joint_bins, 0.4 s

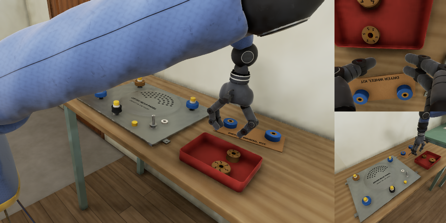R joints 128 45 -130 99 -76 23 39, 779 -396 60, 0 0 -100, -13 99 0, 60, tips 0 -42 168, 15 41 169, -15 40 169. Torso joints 515. Base. Camera 140 -768 466, 60 66 -45, 76 -65 6

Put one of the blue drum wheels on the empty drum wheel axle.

111 97 132 86 132 140 126 100 128 128 128 128 128 128 128 128 128 128 128 128 128
